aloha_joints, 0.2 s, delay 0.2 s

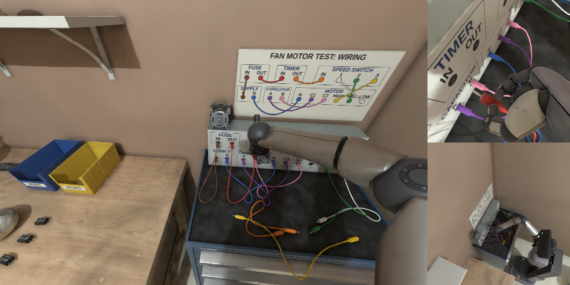R joints 121 26 52 84 94 66 -19, 626 -103 1090, 52 40 -76, -2 -88 -48, 2, tips 15 28 91, 17 47 92, 6 38 53, -8 37 47. Torso joints 844. Base. Head 6 38. Camera 137 7 1529, 78 8 -61, 10 -100 0
[2.120, 0.450, 0.899, 1.459, 1.649, 1.149, -0.324, 0.02, 0.015, 0.028, 0.091, 0.017, 0.047, 0.092, 0.006, 0.038, 0.053, -0.008, 0.037, 0.047, 0.844, 0.000, 0.000, 0.000, 0.099, 0.661]

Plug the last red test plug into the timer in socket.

[2.054, 0.376, 0.915, 1.282, 1.684, 1.165, -0.396, 0.00, 0.016, 0.035, 0.088, 0.017, 0.041, 0.089, 0.006, 0.038, 0.052, -0.008, 0.037, 0.047, 0.844, 0.000, 0.000, 0.000, 0.098, 0.661]
